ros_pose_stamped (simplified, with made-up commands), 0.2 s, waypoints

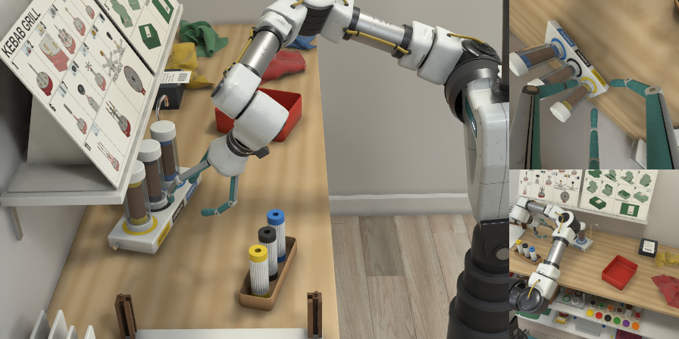R 655 44 139, 57 -27 -78, 3 95 -31, 74, tips 0 -43 200, 38 22 200, -38 22 200. Base. Camera 401 1331 1042, 8 -84 -54, -100 -6 -5
pose: {position: {x: 0.6555, y: 0.0441, z: 0.1386}, orientation: {x: -0.034, y: 0.942, z: -0.154, w: 0.297}}
gripper: {position: 0.0740}
thumb: {thumb_x: 0.0000, thumb_y: -0.0435, thumb_z: 0.1998}
index: {index_x: 0.0375, index_y: 0.0217, index_z: 0.1998}
middle: {middle_x: -0.0375, middle_y: 0.0217, middle_z: 0.1998}
base: {forward: 0.0000, left: 0.0000, turn_left: 0.000}

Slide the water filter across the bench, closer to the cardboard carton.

pose: {position: {x: 0.7015, y: 0.0420, z: 0.0984}, orientation: {x: -0.033, y: 0.943, z: -0.154, w: 0.293}}
gripper: {position: 0.0742}
thumb: {thumb_x: 0.0000, thumb_y: -0.0437, thumb_z: 0.1998}
index: {index_x: 0.0380, index_y: 0.0217, index_z: 0.1994}
middle: {middle_x: -0.0380, middle_y: 0.0217, middle_z: 0.1994}
base: {forward: -0.0009, left: 0.0000, turn_left: 0.000}
